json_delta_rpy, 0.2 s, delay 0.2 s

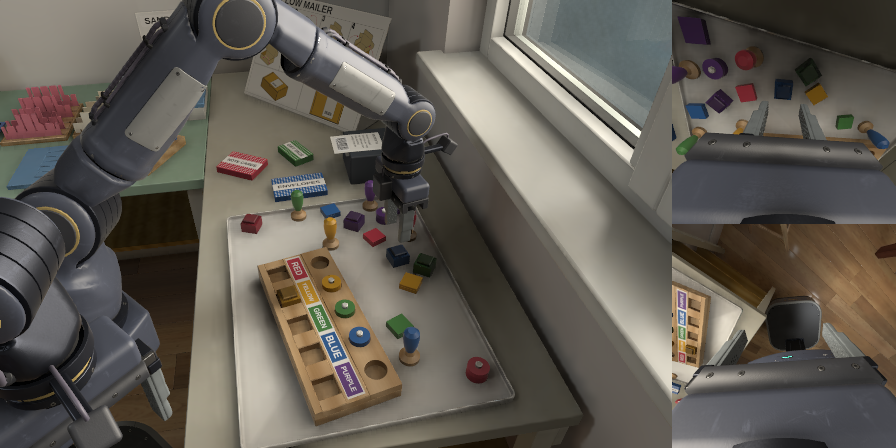R 373 56 251, 0 0 -100, 0 -100 0, 110. L 296 637 93, 0 -1 -100, 87 -49 0, 44. Base. Camera 680 20 688, -50 59 -63, 77 64 -2

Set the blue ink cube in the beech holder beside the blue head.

{}
